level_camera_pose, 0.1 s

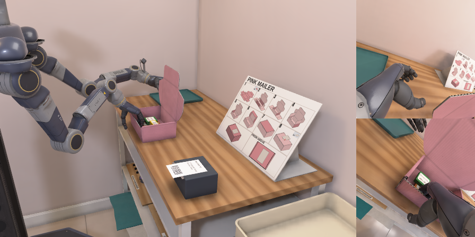R -224 549 1252, -4 100 -2, 91 5 42, 44, tips 15 17 124, 20 76 126, 4 77 126, -13 76 122, -28 79 109. L -55 440 1482, 46 42 -78, -86 0 -51, 62, tips 15 -9 125, 21 -85 126, 4 -85 125, -13 -86 122, -28 -88 109. Base. Camera 1419, 0 38 93, 100 0 0
R444637563496600498591505542044t500500500i500500500m500500500r500500500l500500500 L486610620546542422414500449062t500500500i500500500m500500500r500500500l500500500 B500500500

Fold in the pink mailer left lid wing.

R444640563496600498591505542045 Ll500500499
